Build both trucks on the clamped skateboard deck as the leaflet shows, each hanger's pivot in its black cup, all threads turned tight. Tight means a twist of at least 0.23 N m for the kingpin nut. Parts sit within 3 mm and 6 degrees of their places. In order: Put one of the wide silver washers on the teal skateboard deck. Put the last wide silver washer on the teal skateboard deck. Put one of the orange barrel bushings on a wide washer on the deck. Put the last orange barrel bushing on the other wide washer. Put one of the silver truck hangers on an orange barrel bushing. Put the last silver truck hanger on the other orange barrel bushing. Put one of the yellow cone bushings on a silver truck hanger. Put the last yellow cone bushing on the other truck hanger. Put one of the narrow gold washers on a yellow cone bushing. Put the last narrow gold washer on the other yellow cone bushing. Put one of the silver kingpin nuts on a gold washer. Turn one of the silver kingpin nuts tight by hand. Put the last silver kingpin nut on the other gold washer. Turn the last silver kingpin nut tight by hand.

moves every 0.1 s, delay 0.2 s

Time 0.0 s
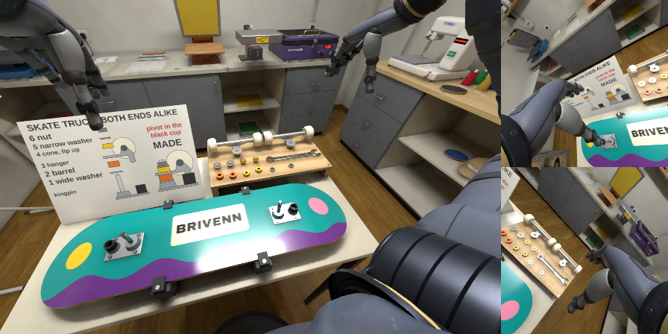C545 R557538363500600500454500589096t515488623i521606624m504606625r487607622l472604602e616543305 L441532317500600500546500411096t515512623i521394624m504394625r487393622l472396602e392507246

hold
R500499500 L500499500
R500495500e500496500 L500495500e500496500
R500491500e500491500 L500491500e500491500
R500487499e500486500 L500487499e500486500
R500483499e500483500 L500483499e500482500
R500479499e500479500 L499479500e500480500
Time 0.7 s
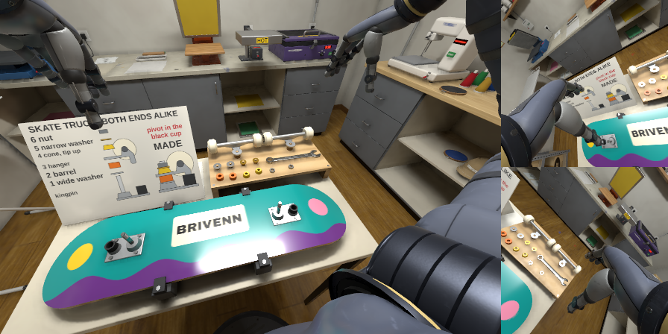C545 R557538363500600500454500589096t515488623i521606624m504606625r487607622l472604602e616542305 L441532317500600500546500411096t515512623i521394624m504394625r487393622l472396602e392506246

R500475500e499477501 L499475500e501478500
R500474500e499476501 L500475500e501478500
R500477500e499477501 L500477500e501478500
R500479500e500479500 L500479500e500479500
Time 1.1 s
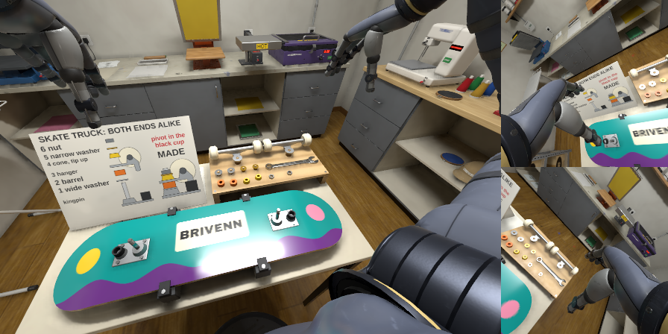C545 R558537363500600500454500589096t515488623i521606624m504606625r487607622l472604602e616541306 L441531317500600500546500411096t515512623i521394624m504394625r487393622l472396602e392505246

R500480500e500480500 L500480499e500479500
R499479500e500480500 L500480499e500480500
R499480499e500480500 L500480500e500481500
R500482499e500481500 L500481500e500481500
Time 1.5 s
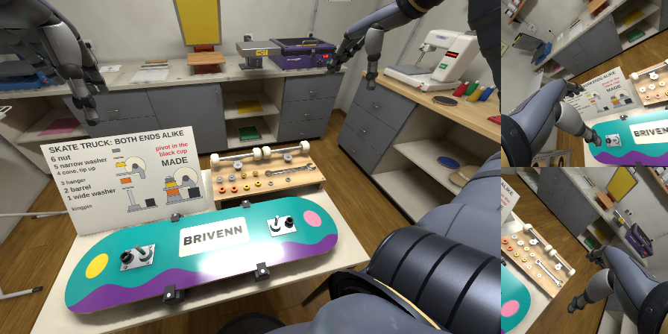C545 R558537363500600500454500589096t515488623i521606624m504606625r487607622l472604602e616541306 L441531317500600500546500411096t515512623i521394624m504394625r487393622l472396602e392505246

R500480500e500481500 L500480500e500480500
R500480500e500480500 L500480500e500480500
R500481500e500480500 L500481500e500480500
R500480500e500480500 L500480499e500480500
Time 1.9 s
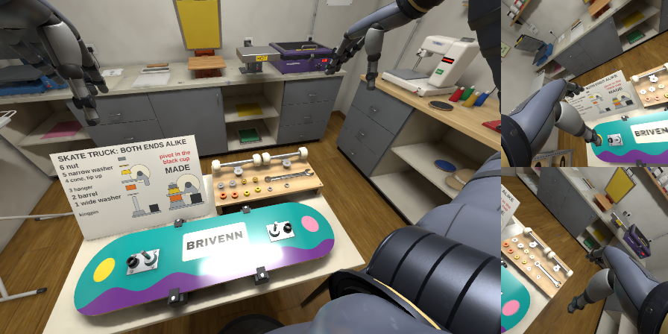C545 R557536363500600500454500589096t515488623i521606624m504606625r487607622l472604602e616541306 L441530317500600500546500411096t515512623i521394624m504394625r487393622l472396602e393505246

R500479500e500480500 L500479499e500480500
R500480499e500480500 L500481500e500480500
R500480499e500480500 L500480500e500480500
R500481500e500480500 L500480500e500480500
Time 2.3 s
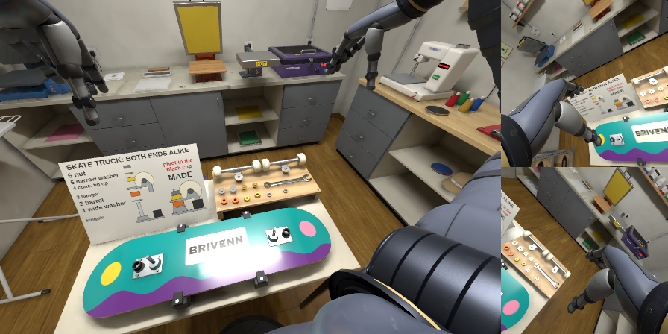C545 R557536363500600500454500589096t515488623i521606624m504606625r487607622l472604602e616541306 L441530317500600500546500411096t515512623i521394624m504394625r487393622l472396602e393505246

R500480500e500480500 L500480500e500480500
R500479500e500480500 L500480500e500480500
R500480500e500480500 L500480499e500480500
R500481500e500480500 L499481499e499481500
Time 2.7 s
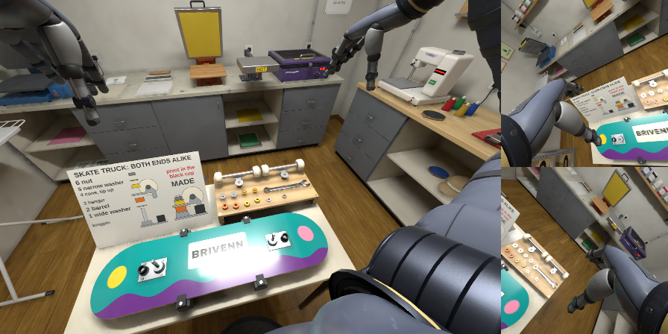C545 R558537363500600500454500589096t515488623i521606624m504606625r487607622l472604602e616541306 L441531317500600500546500411096t515512623i521394624m504394625r487393622l472396602e393505246

R500480499e500480500 L499481500e499480500
R499478499e500478500 L500478500e500479500
R499479500e500479500 L500478500e501479500
R500480500e500480500 L500480500e500480500
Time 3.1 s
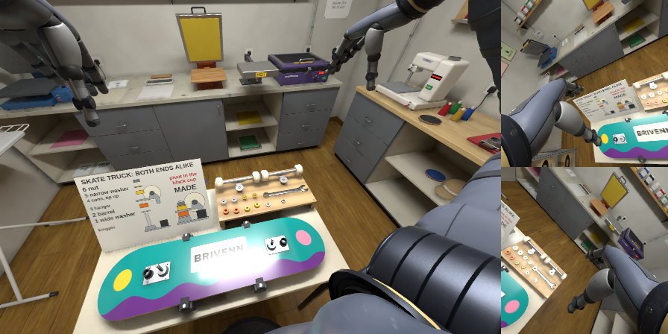C545 R558537363500600500454500589096t515488623i521606624m504606625r487607622l472604602e616541305 L441531317500600500546500411096t515512623i521394624m504394625r487393622l472396602e392505246

R500482500e500481500 L500482500e499480500
R500484500e501483499 L500484500e498481500
R500488500e501487499 L500489500e498485500
R500493500e501492499 L500493500e499492500
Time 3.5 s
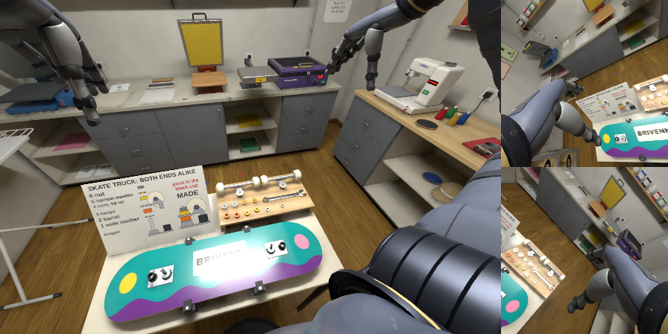C545 R557537363500600500454500589096t515488623i521606624m504606625r487607622l472604602e616542305 L441531317500600500546500411096t515512623i521394624m504394625r487393622l472396602e392506246

hold
hold
hold
hold
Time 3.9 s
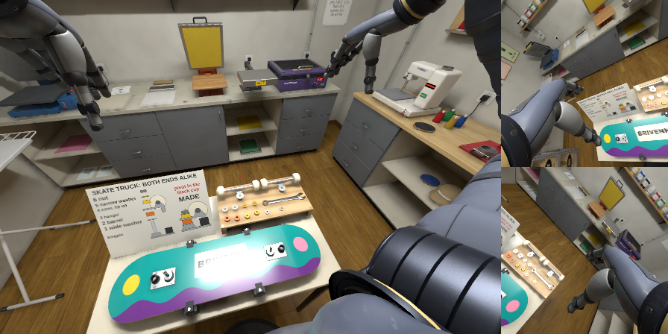C545 R557538363500600500454500589096t515488623i521606624m504606625r487607622l472604602e616543305 L441532317500600500546500411096t515512623i521394624m504394625r487393622l472396602e392507246

hold
B499500501
B495500508
B489500520
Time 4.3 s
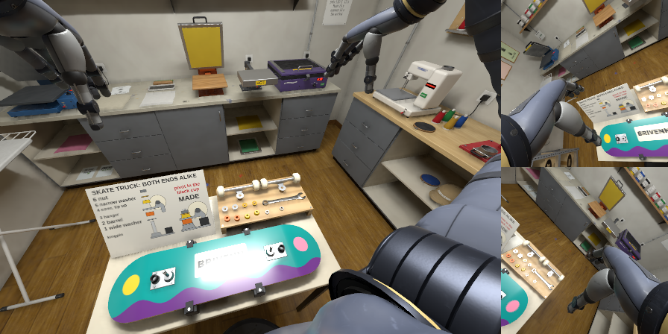C545 R557538363500600500454500589096t515488623i521606624m504606625r487607622l472604602e616543305 L441532317500600500546500411096t515512623i521394624m504394625r487393622l472396602e392507246

L499499497 B481499534
R499498496 B474499547
B467498556
R499498495 B463498564
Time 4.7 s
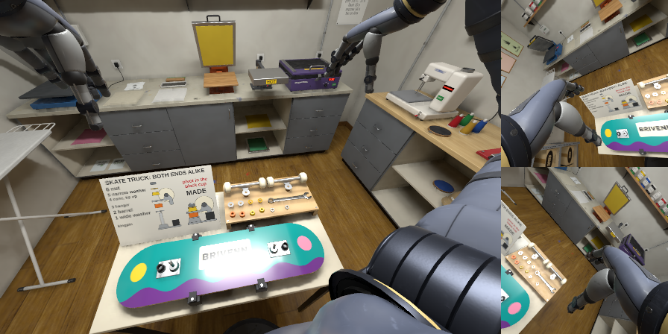C545 R557539363500600500454500589096t515488623i521606624m504606625r487607622l472604602e616543304 L441532317500600499546499411096t515512623i521394624m504394625r487393622l472396602e392507245

R500499497 L500499496 B460497570
B458497573
R501500501 B457497573
B458497571
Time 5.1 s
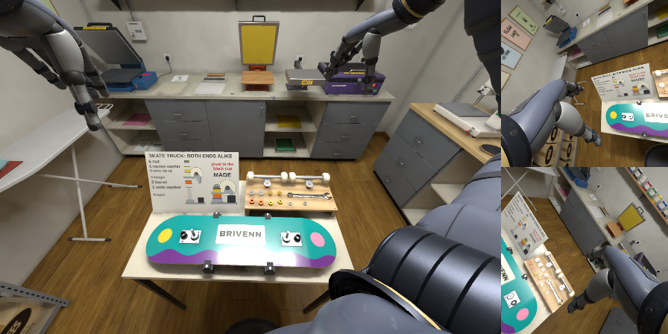C545 R557538363500600500454500589096t515488623i521606624m504606625r487607622l472604602e617543305 L441532317500600500546500411096t515512623i521394624m504394625r487393622l472396602e392507246

B461497567
B466498559
L501500502 B471498549
R501501503 B477499539
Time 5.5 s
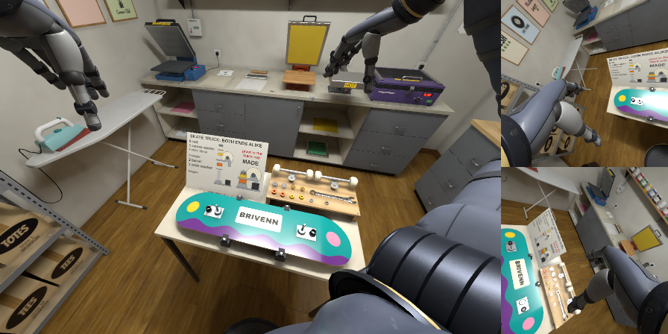C544 R557538363500600500454500589096t515488623i521606624m504606625r487607622l472604602e616543306 L441532317500600500546500411096t515512623i521394624m504394625r487393622l472396602e392507247

B484499526
R502501503 B492500513
R502501502 L501501503 B501500506
B512500507
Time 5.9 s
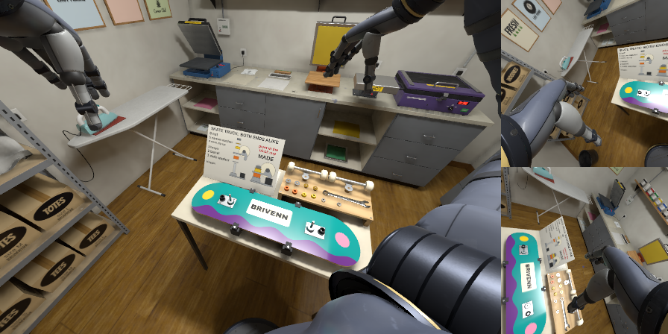C544 R557538363500600500454500589096t515488623i521606624m504606625r487607622l472604602e616543306 L441532317500600500546500411096t515512623i521394624m504394625r487393622l472396602e392507247

L499501504 B523500513
B533500520
R494501506 B543501526
L494502504 B551501530
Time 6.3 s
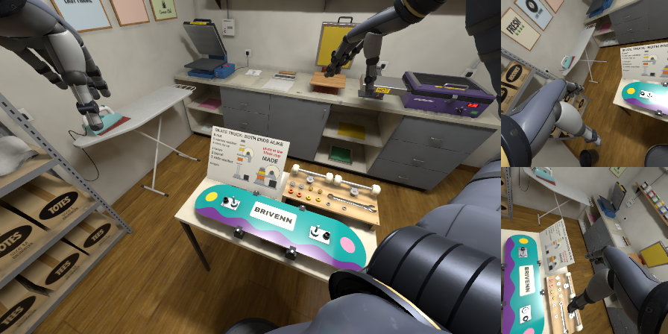C544 R557538363500600500454499589096t515488623i521606624m504606625r487607622l472604602e615543306 L441532317500600500546500411096t515512623i521394624m504394625r487393622l472396602e391507247

B558502531
B562502533
B565502534
R499500500 B566502534
